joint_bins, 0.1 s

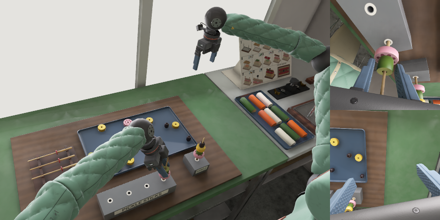R joints 131 50 -112 95 -64 98 -138, 762 -337 1197, 0 0 -100, 0 -100 0, 110. L joints 121 45 -116 123 137 -68 101, 543 80 999, -39 -31 -87, 63 -78 0, 37. Torso joints 542. Base. Camera 208 533 1809, 48 -56 -67, -68 -72 12

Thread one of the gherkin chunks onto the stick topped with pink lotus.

128 128 128 128 128 128 128 255 128 128 128 128 128 128 128 98 128 128 128 128
